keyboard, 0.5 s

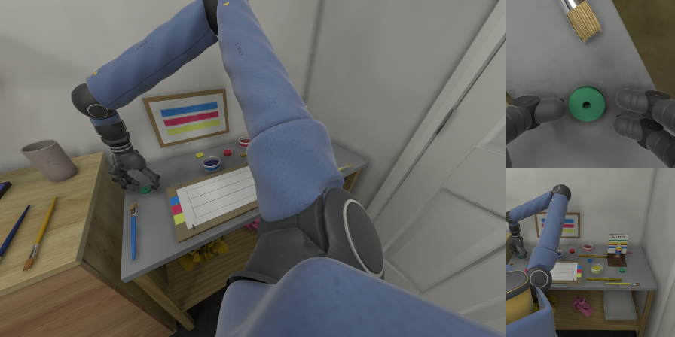R -452 485 505, 0 100 0, -99 0 10, 49, tips 0 -36 159, 15 35 161, -15 35 160. Base. Head -63 37. Camera 505, 0 61 79, 100 0 0

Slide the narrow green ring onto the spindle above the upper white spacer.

> d6 f6 w4
